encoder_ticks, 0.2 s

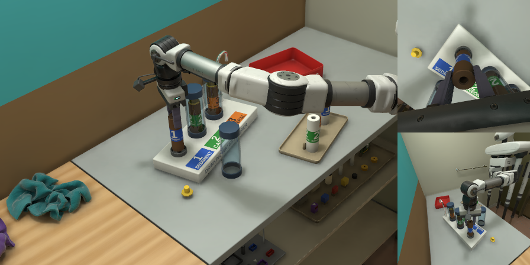R joints -62 101 95 60 78 92 -64, 793 348 1008, 0 -1 -100, 92 -39 1, 35. Torso joints 668. Base. Camera -279 1194 1949, 61 -53 -59, -70 -71 -8
1338,3198,3124,2728,2930,3091,1320,35,668,0,0,2048

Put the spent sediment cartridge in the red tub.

1337,3214,3139,2735,2917,3079,988,0,668,0,0,2048
